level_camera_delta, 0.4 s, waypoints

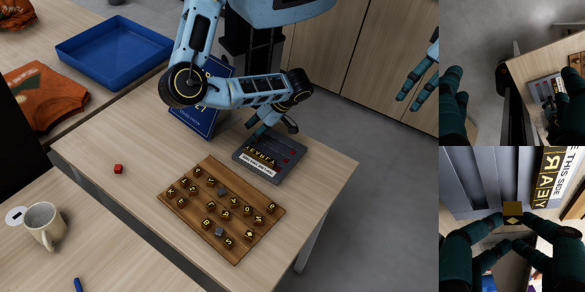R 105 766 751, -42 89 16, -62 -15 -77, 17, tips 18 -15 131, 19 18 131, -19 7 127, -19 -7 127. L 442 475 580, 0 100 0, -88 0 -48, 112, tips 19 66 131, 19 -66 131, -19 -66 131, -19 66 131. Base. Camera 836, 0 75 67, 100 0 0

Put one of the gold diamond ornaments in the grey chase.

R498516502499500500485t500510496i500484494m500497499r500503499 B500500500
